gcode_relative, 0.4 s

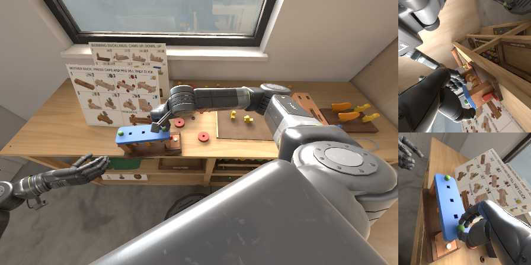R 419 -52 148, 3 3 -100, 87 49 3, 13, tips 15 32 124, 24 60 125, 6 59 125, -10 40 63, -21 39 57. L 415 222 114, 70 -65 -31, 70 71 10, 59, tips 15 -10 124, 22 -84 125, 4 -84 125, -12 -85 122, -27 -86 109. Base. Head -27 55. Camera 64 -32 602, 49 -26 -83, -46 -89 1

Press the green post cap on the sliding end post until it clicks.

T1 G91 G1 X0.0 Y-0.1 Z2.5 A0.0 B0.0 C0.0 S9.0
T1 M100 (thumb) -0.5 -2.6 0.3
T1 M100 (index) 0.9 -0.8 0.2
T1 M100 (middle) 0.0 0.6 -1.2
T1 M100 (little) -0.4 0.0 -1.1
T2 G91 G1 X0.0 Y0.0 Z0.0 A0.0 B0.0 C0.0 S59.4
